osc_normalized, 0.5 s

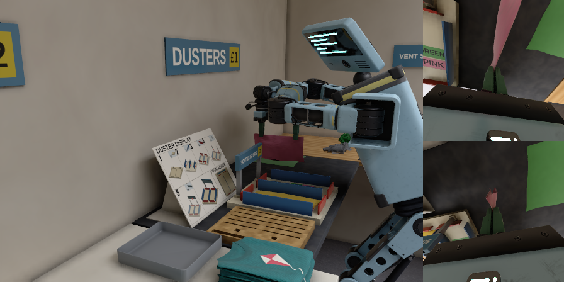R 569 -131 191, 0 0 -100, -2 -100 0, 2. L 396 -131 193, 0 0 -100, 0 -100 0, 2. Base. Camera -37 1566 551, 45 -87 -21, -89 -46 -1

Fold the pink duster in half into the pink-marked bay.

[-0.120, 0.010, 0.116, 0.000, 0.000, 0.000, 1.00, -0.121, 0.001, 0.113, -0.009, 0.006, 0.001, 1.00, 0.000, 0.000, 0.000]
